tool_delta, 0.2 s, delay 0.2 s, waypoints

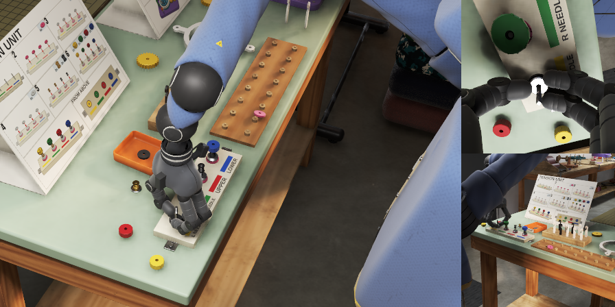R -43 1184 1040, 0 100 0, 72 0 -69, 12, tips 0 -19 159, 15 15 160, -15 15 160. Base. Camera 2071, 4 69 72, 100 -6 0

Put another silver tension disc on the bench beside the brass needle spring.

R500500480500500500488t500505498i500496499m500497498 B500500500
